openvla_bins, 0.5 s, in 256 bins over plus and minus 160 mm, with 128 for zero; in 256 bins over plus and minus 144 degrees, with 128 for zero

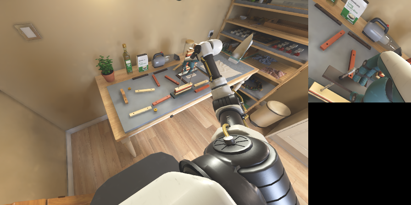R 232 -220 731, -2 65 76, -48 -67 56, 17, tips 15 31 124, 24 62 125, 7 62 125, -10 43 56, -22 42 51. Base. Head -29 49. Camera 666, 2 -63 -78

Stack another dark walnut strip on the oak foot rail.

127 163 172 128 128 128 5 129 128 128 128 129 128 128 128 128 128 128 128 128 128 128 128 128 128 128 128
